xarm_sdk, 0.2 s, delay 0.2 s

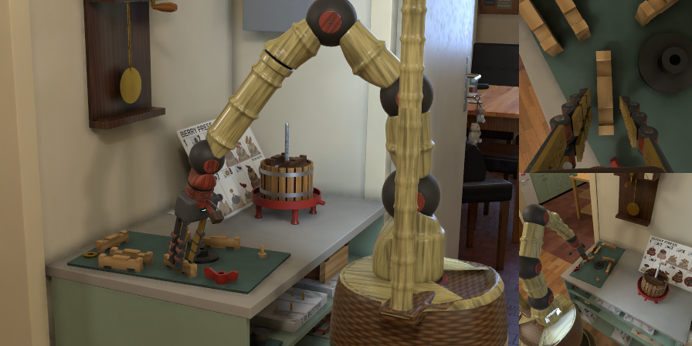R 546 155 52, 31 -10 -94, -30 -96 0, 38. Base. Camera -570 1663 715, 50 -83 -24, -86 -52 0
arm.set_servo_cartesian([545.5, 155.3, 51.7, 179.9, -19.2, -17.2])
arm.set_gripper_position(247)
base.move(0.0, 0.0, 0.0)

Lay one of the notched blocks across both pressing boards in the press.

arm.set_servo_cartesian([545.6, 154.8, 49.5, 180.1, -19.4, -17.2])
arm.set_gripper_position(0)
base.move(0.0, 0.1, 0.0)
